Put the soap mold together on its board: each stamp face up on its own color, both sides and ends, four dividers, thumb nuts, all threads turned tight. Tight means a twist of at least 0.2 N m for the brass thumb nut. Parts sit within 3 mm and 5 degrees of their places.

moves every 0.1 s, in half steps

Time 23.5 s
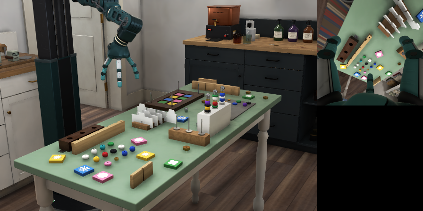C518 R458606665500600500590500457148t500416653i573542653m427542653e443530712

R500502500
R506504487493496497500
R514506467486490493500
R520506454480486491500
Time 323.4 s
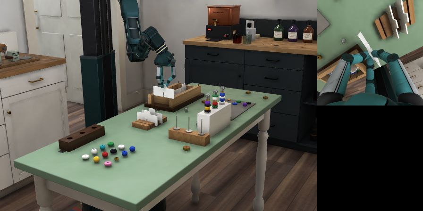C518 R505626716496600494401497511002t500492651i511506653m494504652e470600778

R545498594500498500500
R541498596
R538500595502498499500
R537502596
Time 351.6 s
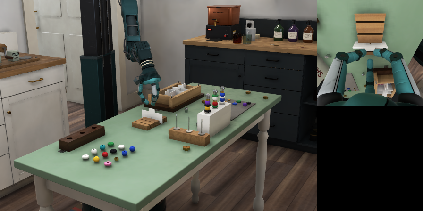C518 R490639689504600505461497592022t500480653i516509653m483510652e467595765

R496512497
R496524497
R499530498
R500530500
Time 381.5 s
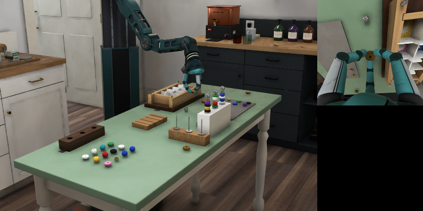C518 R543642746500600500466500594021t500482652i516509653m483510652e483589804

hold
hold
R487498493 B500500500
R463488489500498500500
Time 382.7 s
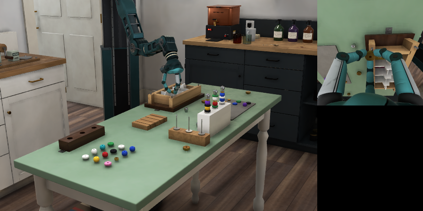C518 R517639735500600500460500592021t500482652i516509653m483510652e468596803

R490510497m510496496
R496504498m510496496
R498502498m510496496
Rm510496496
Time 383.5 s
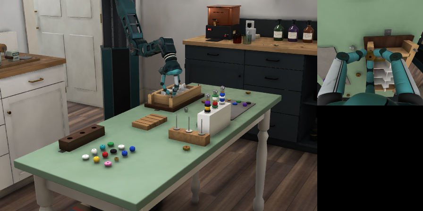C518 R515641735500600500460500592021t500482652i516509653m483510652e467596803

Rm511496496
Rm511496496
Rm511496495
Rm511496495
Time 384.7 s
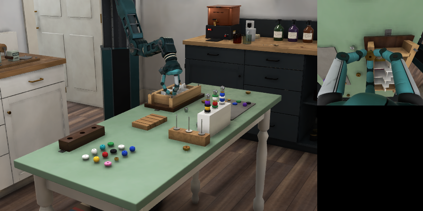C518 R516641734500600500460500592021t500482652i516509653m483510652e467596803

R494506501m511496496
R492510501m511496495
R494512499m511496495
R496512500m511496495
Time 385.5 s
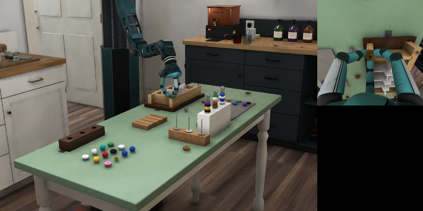C518 R515644735500600500460500592021t500482652i516509653m483510652e466596804

Rm510496496
R498506500502500500500m510496496
Rm510496496
Rm511496496
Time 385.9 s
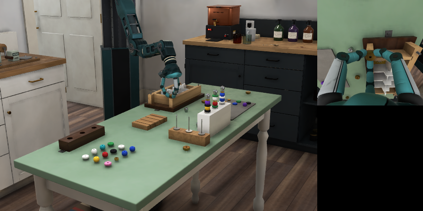C518 R515645735500600500460500592021t500482652i516509653m483510652e467596804

R498504500500518500500t500508496i487492493m512496495
R498504500502560500500t500509496m512496495
R498502500502598500500m512496495
R498502500500614500500i486492493m513495494
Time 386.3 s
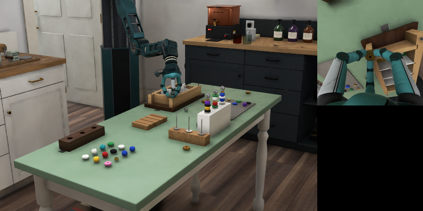C518 R515644735500600501499499600021t500482652i516509652m483510652e470595803

R498502500500618500500t500510496i486491492m513495494
R498502500500618500500m513495494
R498502500500618502500t500506498i491495496m508497497
R498500502500616502500t500501500i498499500m501500500
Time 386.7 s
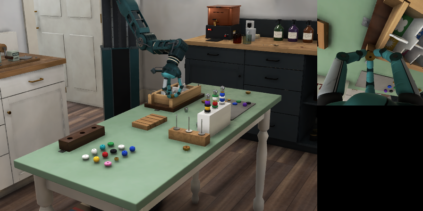C518 R515645735501600501569499573021t500482652i516509652m483510652e480585795

R496500502500580502500t500499500i501500500m499500500
R498504500500492502500t500499500i501501500m499501500
R498506500502420500500t500498499i501501499m498501499
R496504502502390498500t500498499i501501499m497502500
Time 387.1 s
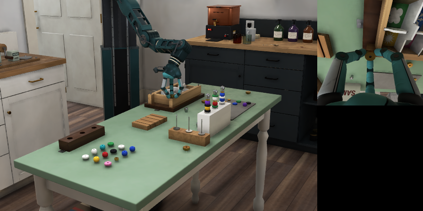C518 R515645735500600501579499561025t500479653i518510653m482510652e481584794

R494502501500382498500t500498499m499501500
R496502500498382498500
R496502500498384500500t500499501i497498500m503499501
R496502500500388500500t500498501
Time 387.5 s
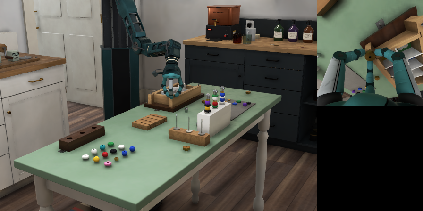C518 R515645735500600501503499600028t500477652i519511652m481511652e471594803

R496500498500422500500i499500500m503498500
R496502498500510500500t500503499i496498498m503498498
R496502500500582500500t500509497i490494495m509495495
R498502500500610500500t500513494i484491491m514492491
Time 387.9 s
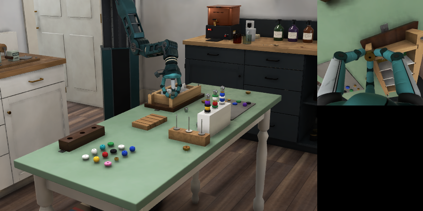C518 R515645735500600501499499600023t500479652i517510652m483510652e470595803

R498500498498618500500t500511495m514492492
R498498496498620502500
R498498498500618502500t500506498i491495496m508495496
R496496498500614502500t500501500i498499500m501499500
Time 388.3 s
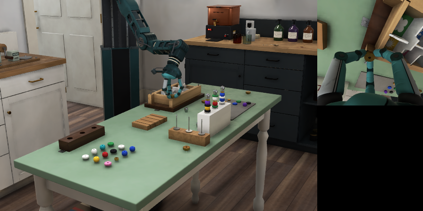C518 R515646735501600501576499565021t500480651i516509651m484509651e480585795

R494496499500582502500t500499500i501500500m499500500
R494498497500502502500t500499500i501501500m499501500
R496500498500428500500
R496500502500394498500
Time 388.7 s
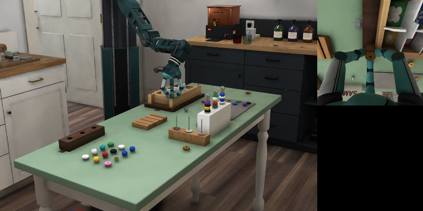C518 R515645735500600501587499550025t500479652i519511652m483510651e482583794

R494500501500384500500i498499499
R494502501500384500500i498499499
R494502499500384500500t500501501i501500500m500500501
R496502498500386498500t500499501i499500500m499500501
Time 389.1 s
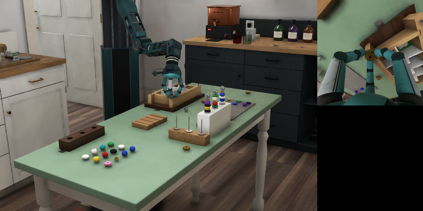C518 R515645735500600501519499598025t500478652i518510652m483510651e471594803

R496502498500408498500t500504498i493496497m506497497
R494502499498490500500t500509496i487492494m512493494
R496502500500572500500t500511495i484491492m515491492
R498502498500608500500
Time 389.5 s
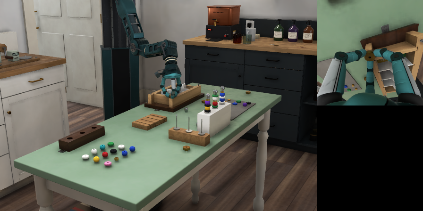C518 R515645735500600501495499600021t500481651i516509651m484509651e470595803

R498500498500616500500m513492493
R496500498500618502500
R496500498500618502500t500506497i490495495m509495495
R496498500500614502500t500502499i497498499m503498499
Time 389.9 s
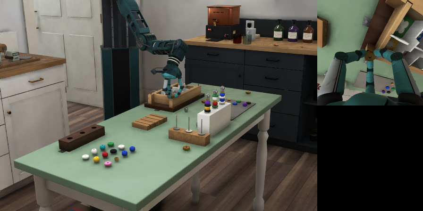C518 R515645735501600501573499568021t500481651i516509651m484509651e480586796

R494498501500604502500t500499500i501500500m499500500
R492498501500564502500t500499500m499501500
R492498503502524502500
R492498503
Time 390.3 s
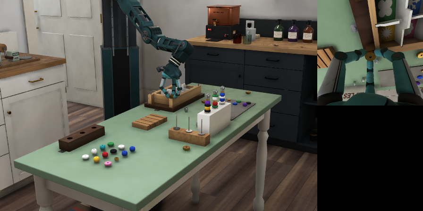C518 R515645735500600500597500525025t500479651i518510652m483510651e485576788

hold
hold
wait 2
Ri498499499
R495500506
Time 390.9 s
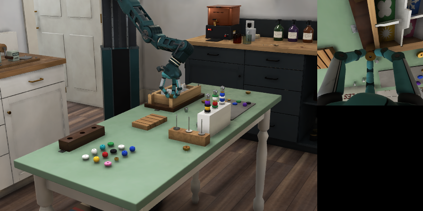C518 R515645735500600500597500525025t500479651i518511652m482510651e486576788

hold
Ri498499499
R494498503t500501500i498499499
Rm501499499
R494500501500476498500
R496502502500436498500
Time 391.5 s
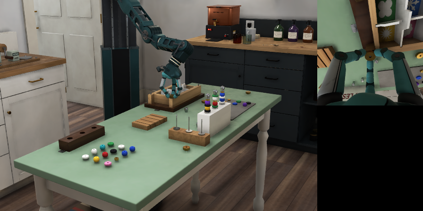C518 R515645735500600501595500531024t500480651i518510651m483510651e485577789

R498502500500406498500
R496500500500392500500
R496500500498386500500t500501499
R496502500500384498500m500500501
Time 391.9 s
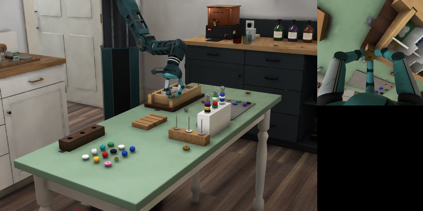C518 R515645735500600501555499584024t500479651i518510651m483510650e476590800

R496502500500384498500t500498501i501501501m500500502
R496502498500386500500t500497501i502501501
R496502498498422500500t500499501i500500501m499501501
R496502500500508500500t500506498i492495497m506496497
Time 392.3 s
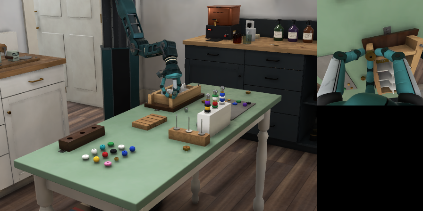C518 R515645735499600501475499597027t500477652i519511652m483510652e468596804

R496504502502582500500t500511496i486492493m512493493
R498502500500612500500t500512495i484491492m515491492
R498500498498618500500
R498500500498618500500
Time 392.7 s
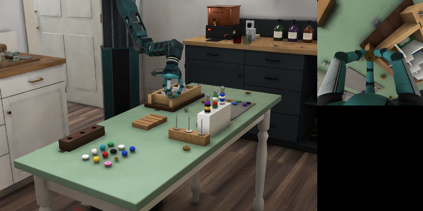C518 R515645735501600501542499591021t500481651i516509651m485509651e475591800

R498500500500616502500t500506498i491495496m508495496
R496498500502614502500t500501499i498499499m501499499
R494498501500584502500t500499500i501500500m499500500
R496498500500502502500t500499500m499501500
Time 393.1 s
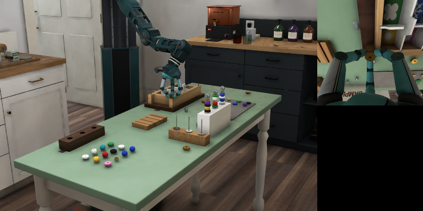C518 R515645735501600500593499536023t500479651i517510652m484509651e484579790

R498500500500428500500
R498500502500394500500
R494500503500384500500
R494502501500382500500
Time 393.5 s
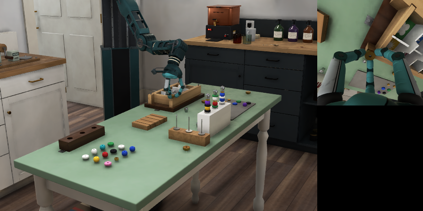C518 R515645735500600501549499587025t500478652i519511652m483510651e477590799

R494504499500384500500t500498500i501501500m500500501
R496502498500386500500t500502500i497498499m502499500
R496502498500410500500t500507497i491495496m508495496
R496502498500492498500t500512495i485491492m514492492
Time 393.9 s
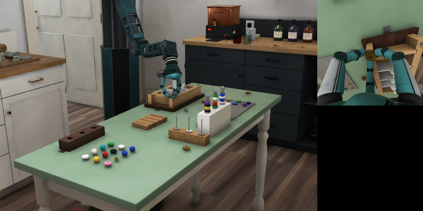C518 R515645735499600501478499597025t500478652i519511652m484510652e468596804

R496502500500572498500i484491492m514492492
R498500500500608500500t500507497i488493494m511494494
R498500498500616502500t500506498i490494496m509495496
R496500498500618502500t500507497i489493495m510494495
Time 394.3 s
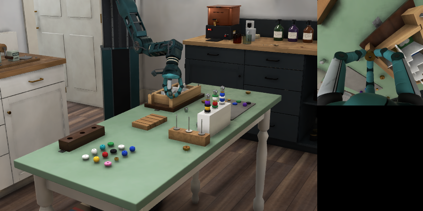C518 R515645735500600501538499592021t500481651i517510651m485509651e475591800

R496500500500616500500t500506498i491495496m508495496
R494498501500612502500t500502499i497498499m502499499
R494498501500596502500t500499500i500500499m499500500
R494498501500520502500
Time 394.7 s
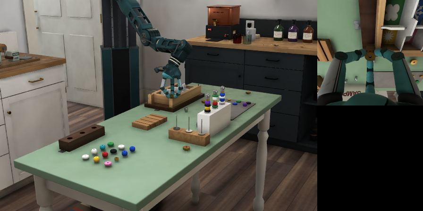C518 R515645735501600500590500543023t500480651i518510652m484509651e484579790

R496500502502438500500
R498502502502396498500i499499500
R496500502500384498500i499499500
R494502501500384500500
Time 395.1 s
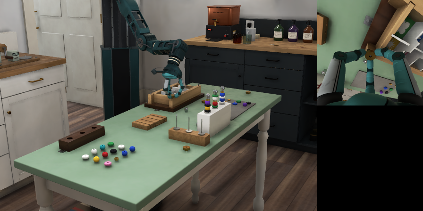C518 R515645735501600501562499578025t500479651i519511652m484509651e477589799

R494504499500384500500t500499501i501501500m497502501
R496502500500386500500i498499499m501500500
R496502500500398500500t500505498i492495496m507496497
R496502500500472498500t500510495i486492493m514492493
